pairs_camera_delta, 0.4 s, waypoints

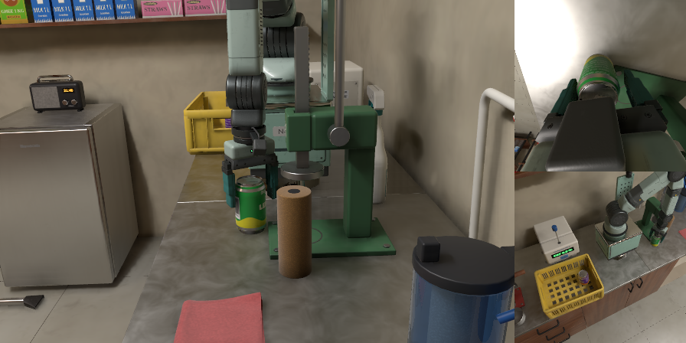R -12 52 1013, 4 94 33, 91 -17 38, 84. Camera 1338, -4 -94 -33

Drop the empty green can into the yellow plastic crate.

position x=+0 y=+7 z=+2 rotation rx=-0.1 ry=+0.0 rz=+0.0 grip=-3
